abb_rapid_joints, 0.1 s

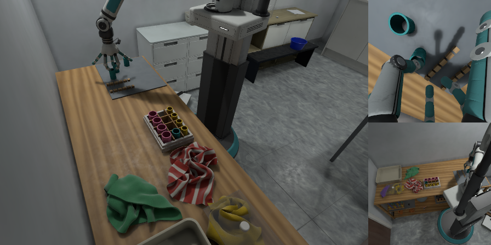R joints 41 65 81 1 35 -102, 509 -394 108, 0 1 -100, 50 87 1, 48, tips 0 -32 146, 113 -37 129, 19 26 146, -19 26 146, -112 -36 130. Torso joints 867. Base. Camera 1054 738 769, -54 -50 -68, -71 70 5
MoveAbsJ [41.4,64.5,80.9,0.6,35.0,-102.1], vmax, fine, tool0;
g_MoveTo 48.5;
Set_thumb [0.0,-31.9,146.2];
Set_index [112.6,-36.6,129.4];
Set_middle [18.9,26.2,146.0];
Set_ring [-19.1,26.3,146.5];
Set_little [-111.7,-36.1,130.3];
Set_torso [867.2];
Set_base [0.0,0.0,0.0];

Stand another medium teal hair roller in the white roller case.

MoveAbsJ [43.6,67.6,75.8,0.0,36.7,-103.9], vmax, fine, tool0;
g_MoveTo 48.7;
Set_thumb [0.0,-32.0,146.2];
Set_index [112.6,-36.5,129.5];
Set_middle [19.0,26.2,145.9];
Set_ring [-19.2,26.3,146.4];
Set_little [-112.8,-36.4,129.6];
Set_base [-0.1,0.1,0.0];
